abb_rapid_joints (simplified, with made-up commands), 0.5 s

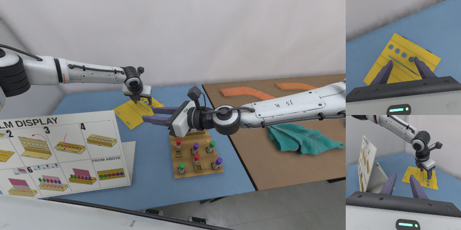R joints 102 26 -119 119 -12 -18 -64, 424 133 179, 29 88 -37, 92 -36 -14, 47. L joints 99 34 -122 80 75 -53 59, 644 263 32, 43 12 -90, 8 -99 -9, 77. Torso joints 331. Base. Head 8 48. Camera 148 11 498, 66 9 -74, 14 -99 0
T_ROB_R: MoveAbsJ [102.4,26.5,-119.3,119.4,-11.9,-17.6,-63.7], v10, fine, tool0;
T_ROB_R: g_MoveTo 47.0;
T_ROB_L: MoveAbsJ [98.6,33.9,-121.5,80.3,75.0,-53.5,59.4], v10, fine, tool0;
T_ROB_L: g_MoveTo 77.5;
Set_torso [331.2];
Set_base [0.0,0.0,0.0];
Set_head [8.1,48.0];

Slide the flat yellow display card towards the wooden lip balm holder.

T_ROB_R: MoveAbsJ [102.1,26.4,-119.3,119.3,-12.1,-17.7,-63.8], v10, fine, tool0;
T_ROB_L: MoveAbsJ [98.2,33.5,-122.4,85.4,72.2,-51.2,59.4], v100, fine, tool0;
Set_torso [332.7];
Set_base [-0.1,0.1,0.0];
Set_head [8.0,47.9];
